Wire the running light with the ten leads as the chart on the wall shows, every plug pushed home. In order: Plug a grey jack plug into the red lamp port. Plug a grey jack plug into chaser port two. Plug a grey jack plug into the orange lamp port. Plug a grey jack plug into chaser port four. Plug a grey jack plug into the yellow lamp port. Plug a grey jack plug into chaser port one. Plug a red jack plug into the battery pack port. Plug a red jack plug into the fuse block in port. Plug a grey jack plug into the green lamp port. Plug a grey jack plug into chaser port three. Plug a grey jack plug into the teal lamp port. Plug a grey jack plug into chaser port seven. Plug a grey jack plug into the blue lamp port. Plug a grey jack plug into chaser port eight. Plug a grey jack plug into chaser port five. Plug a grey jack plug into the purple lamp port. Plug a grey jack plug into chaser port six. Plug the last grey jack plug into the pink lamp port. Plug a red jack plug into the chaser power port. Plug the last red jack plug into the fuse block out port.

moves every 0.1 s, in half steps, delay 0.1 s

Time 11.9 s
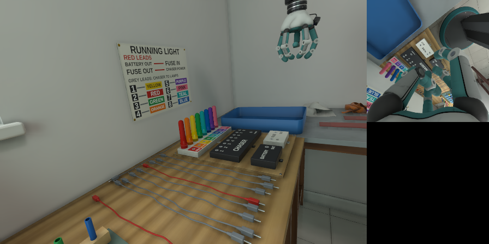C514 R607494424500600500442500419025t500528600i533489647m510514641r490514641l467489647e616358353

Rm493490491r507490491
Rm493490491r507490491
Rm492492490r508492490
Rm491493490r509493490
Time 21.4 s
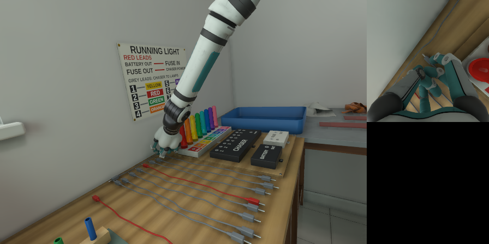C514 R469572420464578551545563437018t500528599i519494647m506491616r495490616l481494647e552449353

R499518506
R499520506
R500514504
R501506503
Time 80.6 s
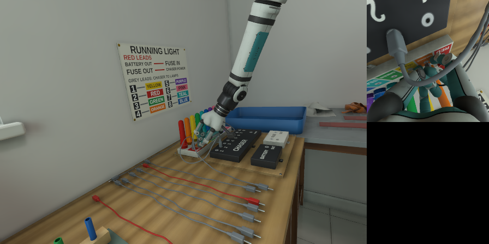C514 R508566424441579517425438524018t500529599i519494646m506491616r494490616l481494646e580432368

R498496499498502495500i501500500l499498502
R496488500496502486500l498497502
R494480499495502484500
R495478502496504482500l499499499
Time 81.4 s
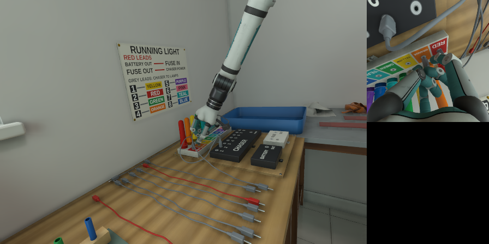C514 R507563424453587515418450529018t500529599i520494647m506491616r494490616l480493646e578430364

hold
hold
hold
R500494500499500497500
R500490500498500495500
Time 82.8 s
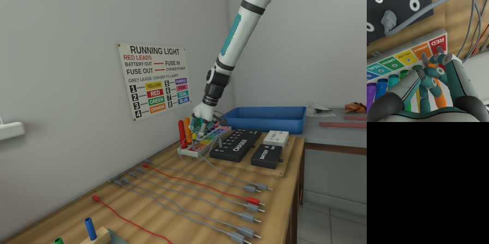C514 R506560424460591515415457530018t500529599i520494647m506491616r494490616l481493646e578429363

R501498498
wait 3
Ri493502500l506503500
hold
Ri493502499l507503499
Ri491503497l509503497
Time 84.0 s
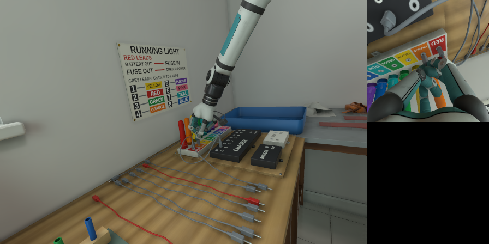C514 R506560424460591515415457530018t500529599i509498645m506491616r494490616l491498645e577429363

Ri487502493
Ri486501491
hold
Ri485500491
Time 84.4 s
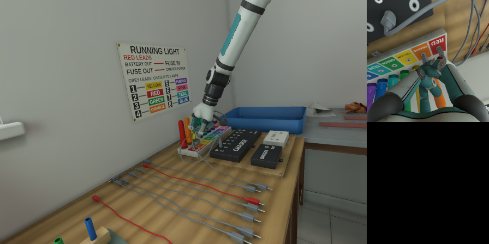C514 R506560424460591515415458530018t500529599i508498645m506491616r494490616l491499646e577429363

hold
R502502501498500499500
R502506501
R503510499
R505514498
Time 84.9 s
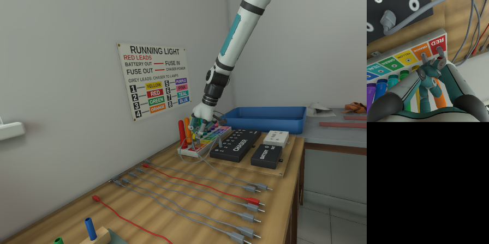C514 R506560424460591514415458531018t500529599i508498645m506491616r494490616l491499646e577429363

R505518498i490501494
R506520497i486500492
R506520497i485496491
R507522495i484495490
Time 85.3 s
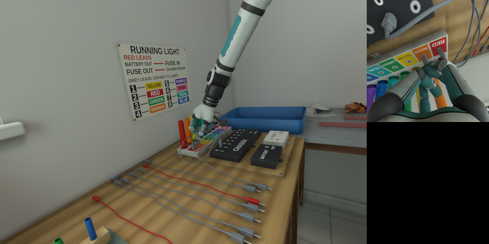C514 R507561424460591514415458530018t500529599i508503644m506491616r495490616l491504645e577430363

R508522498
R510520499i484494491
hold
R508512498i489496497
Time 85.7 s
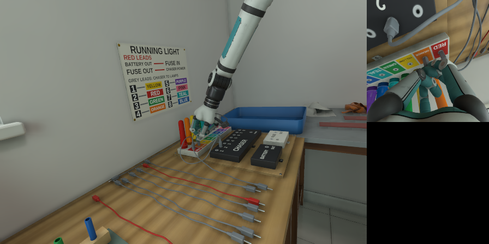C514 R508563424460591514415458530018t500529599i508502643m506491616r495490616l490504645e577430364

Ri489492497
Ri490492498
Ri488493496
Ri487493495
Ri485494493
hold
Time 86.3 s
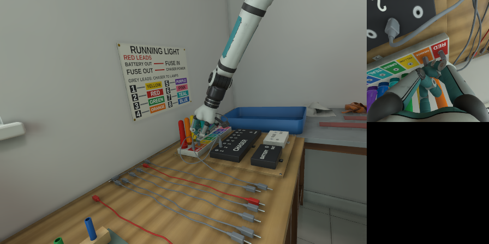C514 R508563423460590514415457531018t500529599i507502645m506491616r494490616l490504645e577430364

hold
R507508499
R507502499
R507498499
R507494499
hold
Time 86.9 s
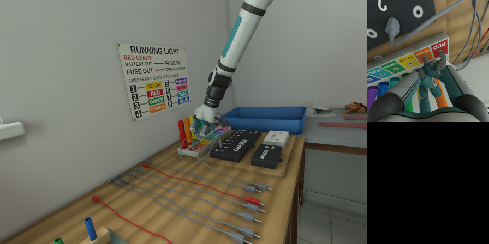C514 R508562423460591514415458531018t500529599i507500645m506491616r494490616l490503646e578429363

Ri491500493
Ri488501492
Ri486502491
Ri486501491
Ri504496500l493498500
Ri506496501
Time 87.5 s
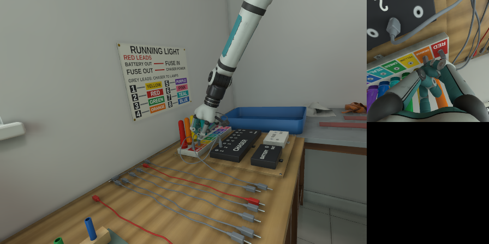C514 R508562423460591514415458531018t500529599i507499645m506491616r494490616l490502646e578429363

hold
Ri507498500l494497500
Ri507499500l495495500
Ri507499501l497495501
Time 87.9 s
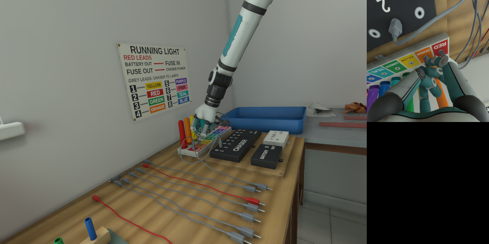C514 R509562423461591514415458531018t500529599i513495645m506491616r494490616l483499646e578429363

hold
hold
hold
hold
R505486496497500501500
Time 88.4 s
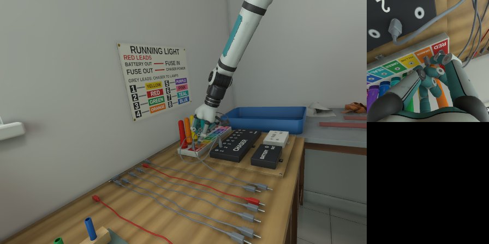C514 R508562423461591514415458531018t500529599i519494646m506491616r494490616l480494647e578429363

R511474488492500498500
R522458469479500493500
R533450447467500489500
R540452431459502482500
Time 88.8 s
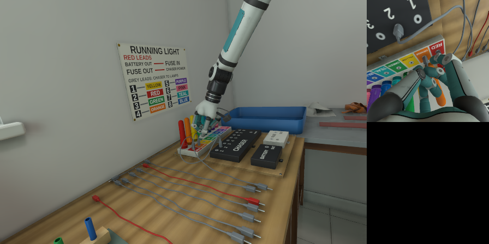C514 R511556418463593504413464535018t500529599i519494646m506491616r495490616l480494647e582424360

R542462418457504474500
R543474409458506468500
R544482408462506466500
R543492405465508460500
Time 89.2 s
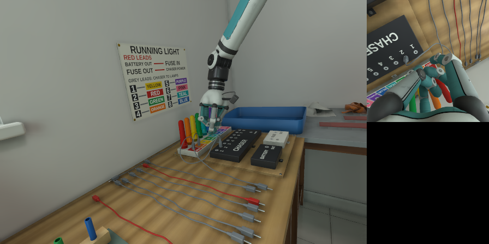C514 R520549403478596480411489544018t500529599i519494646m506491616r494490616l480494647e583421357

R543502405469508456500
R540514406473508453500
R537524406478508452500
R535538410485508448500
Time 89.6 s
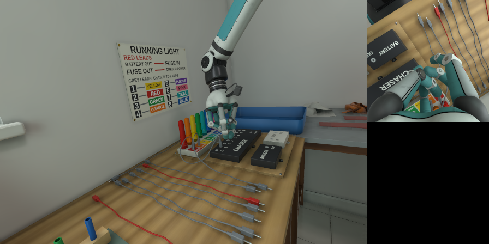C514 R529549382505592460416526548018t500529599i519494646m506491616r494490616l480494647e579422355

R534550416490506447500
R528562428496504450500
R522570443499504456500
R515566465501504469500
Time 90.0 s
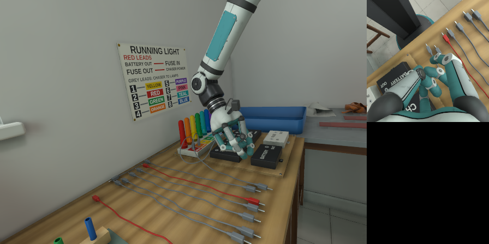C514 R537561363539579453437561549018t500529599i519494646m506491616r494490616l480494647e563435355

R510552482502502480500
R506532494501500489500
R503516499
R500504500
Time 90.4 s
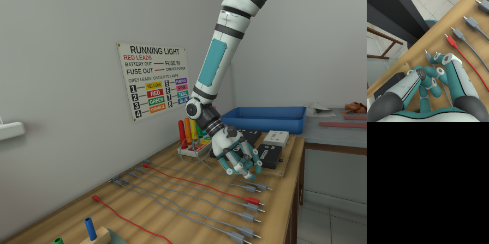C514 R539571359549573453447568551018t500529599i519494646m506491616r494490616l480494647e558442356

hold
hold
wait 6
R504498502
hold
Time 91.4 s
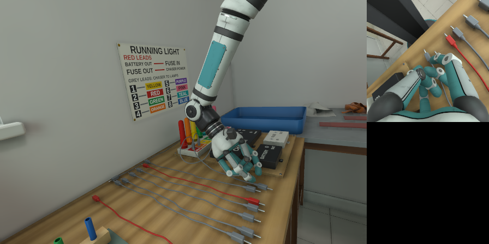C514 R539572359549573453447568551018t500529599i519494646m506491616r494490616l480494647e558443356

hold
hold
R503504499501500498500
R505512498
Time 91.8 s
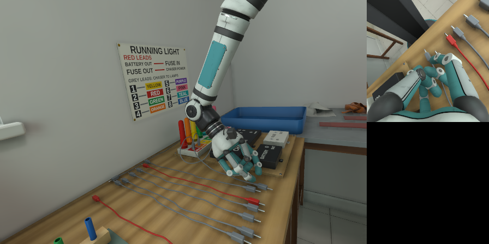C514 R539572359549573453447568551018t500529599i519494646m506491616r494490616l480494647e558443356

R505518498
R505518498
R505514498
R506508497
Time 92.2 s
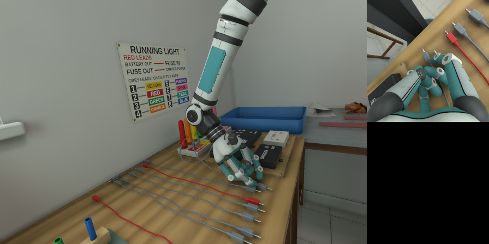C514 R540575359549573453448568551018t500529599i519494646m506491616r494490616l480494647e557445356

R507504495
R509502491i502500501
R509500491i502500502l501499499
R509498491
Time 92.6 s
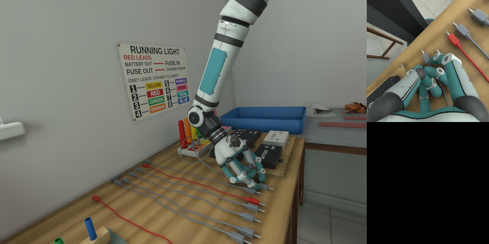C514 R541576358549573453448568551018t500529599i519494646m506491616r494490616l481494647e557445356

R508498493
Ri500501499
R504500500
Ri499502498l499500501
hold
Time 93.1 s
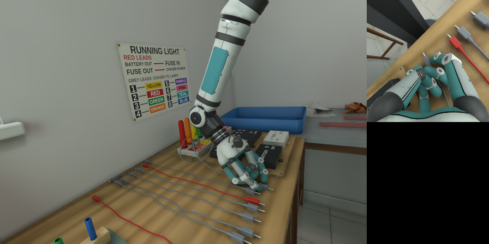C514 R542576357549573453448568551018t500529599i520493647m506491616r494490616l481493646e557445356

R503498499
Ri499501500
hold
Ri498500501l506502500
Ri497501501l513505493
Ri489503495l514505492
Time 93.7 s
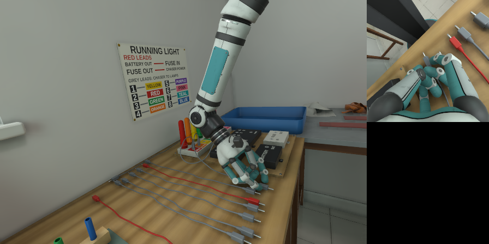C514 R542576357549573453448568551018t500529599i518494647m506491616r494490616l485495646e557444356

Ri487504492l513505492
Rl512504492
Rl513502491
hold
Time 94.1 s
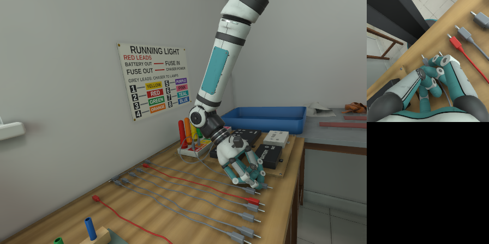C514 R542576357549573453448568551018t500529599i515496645m506491616r495490616l492500641e557444356

Ri489502494
Rl510500493
Ri489503494l510499494
hold
hold
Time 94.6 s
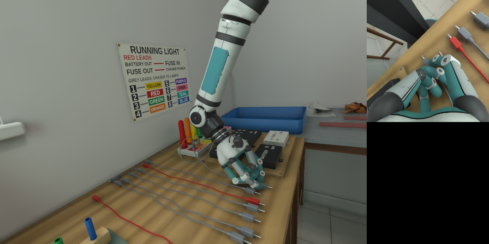C514 R542576357549573453448568551018t500529599i515496645m506491616r494490616l493500640e557444356

R505486503
R508468511
R504444534
R495426559500498504500
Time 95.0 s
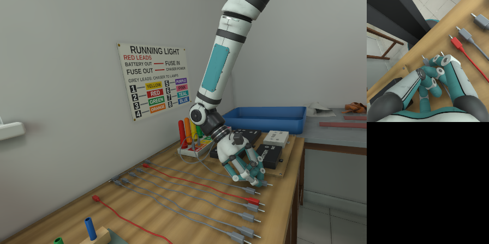C514 R543573357549573453447568551018t500529599i515497645m506491616r494490616l493500640e558442356

R470426572499496522500
R446436573500496538500
R432448570501494548500
R424454568505490553500
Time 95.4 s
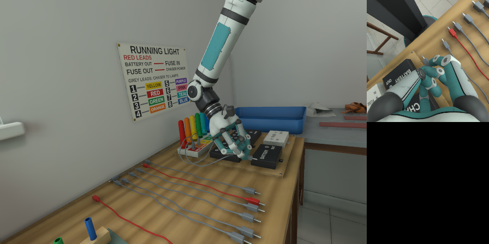C514 R536559371538580454437559550018t500529599i515497645m506491616r494490616l493500640e566434357

R420460568510488553500
R421464569514488553500
R424470572518486551500
R431470576522482551500
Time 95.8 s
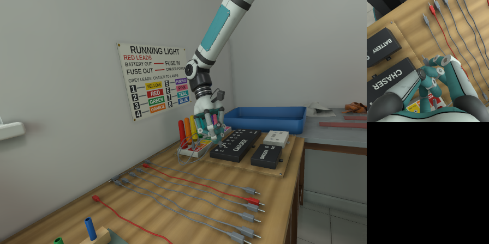C514 R518551386508592461415527546018t500529599i515497645m506491616r494490616l493500640e572429358

R449476586528476549500
R474482593530474549500
R517494594529472543500
R560504587527472535500
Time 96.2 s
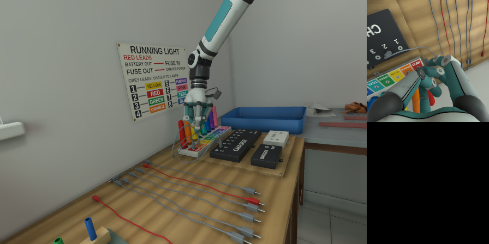C514 R505546405480595477406487532018t500529599i515497645m506491616r495490615l493500640e576427360

R592516573521476528500
R606524560517480523500
R609534546513482518500
R600542534510484515500
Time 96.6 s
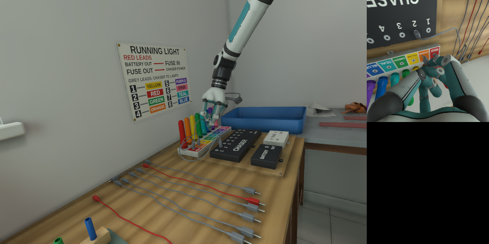C514 R522549422462592487408463511018t500529599i515497645m506491616r494490616l493500640e588425365

R571548520507490508500
R543544510
R520530502502498501500
R505514498
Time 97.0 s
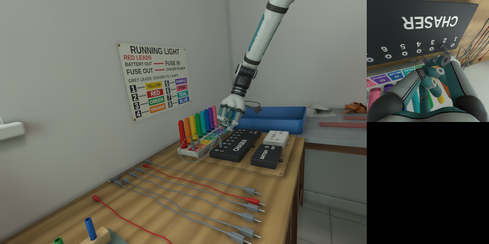C514 R537559427456589488410456502018t500529599i515497645m506491616r495490615l493500640e594428372

R501504498
hold
hold
hold
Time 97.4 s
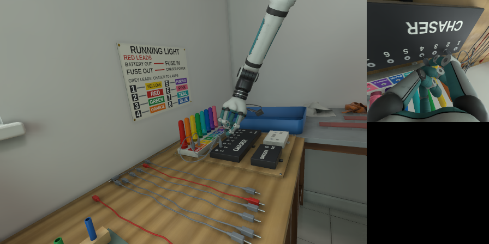C514 R538561427456589488410456501018t500529599i515497645m506491616r494490616l493500640e594429373

hold
hold
hold
R501498498
hold
hold
R501498498
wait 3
R498498499502498501500
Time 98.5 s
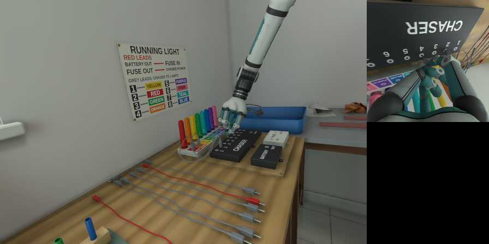C514 R538561427456589488410456501018t500529599i515497645m506491616r494490616l493500640e594429373

R496500500
R496504500
R497504501
R497502501
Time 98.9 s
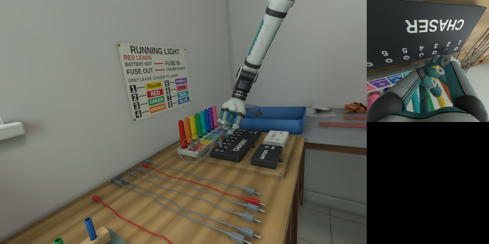C514 R537561428456589489410456500018t500529599i515497645m506491616r494490616l493500640e593429373

R497502501
R498502499
R503502499501500503500
R509502500499500506500
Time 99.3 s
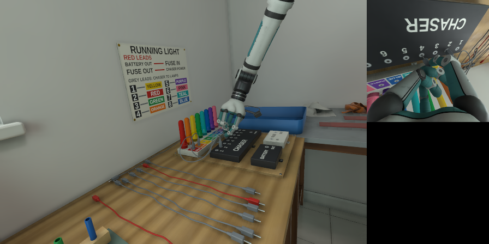C514 R536562428456589489410455500018t500529599i515497645m506491616r494490616l493500640e593430374

R513502500497500510500
R515502501496500511500
R515502501497500510500
R512504500498500508500
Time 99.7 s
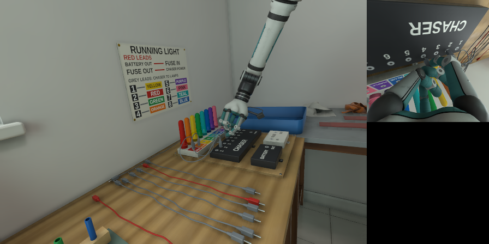C514 R539563428449585487414449501018t500529599i516498645m506491616r495490615l493500640e596431376

R507502499
hold
hold
R501504498
